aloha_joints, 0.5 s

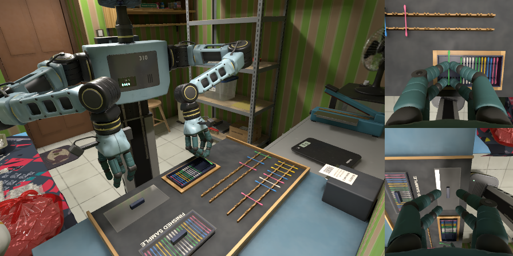R joints 75 45 -71 99 -100 100 40, 490 -191 145, 0 0 -100, -98 -21 0, 26, tips 19 -21 131, 19 21 131, -19 21 131, -19 -21 131. L joints 96 36 -111 121 -115 76 13, 430 106 77, 31 7 -95, 21 -98 0, 0, tips 19 8 130, 19 -5 130, -19 -9 131, -19 8 130. Torso joints 711. Base. Camera 986 -249 492, -78 45 -43, 51 86 -4
[1.669, 0.631, -1.944, 2.120, -2.002, 1.323, 0.227, 0.00, 0.019, 0.008, 0.130, 0.019, -0.005, 0.130, -0.019, -0.009, 0.131, -0.019, 0.008, 0.130, 1.304, 0.778, -1.241, 1.726, -1.739, 1.737, 0.692, 0.23, 0.019, -0.021, 0.131, 0.019, 0.021, 0.131, -0.019, 0.021, 0.131, -0.019, -0.021, 0.131, 0.711, 0.000, 0.000, 0.000]

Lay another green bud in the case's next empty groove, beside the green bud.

[1.624, 0.533, -1.926, 2.067, -1.987, 1.330, 0.275, 0.00, 0.019, 0.006, 0.130, 0.019, -0.002, 0.129, -0.019, -0.005, 0.129, -0.019, 0.004, 0.129, 1.303, 0.779, -1.240, 1.727, -1.739, 1.736, 0.692, 0.24, 0.019, -0.021, 0.131, 0.019, 0.021, 0.131, -0.019, 0.021, 0.131, -0.019, -0.021, 0.131, 0.711, 0.000, 0.000, 0.000]
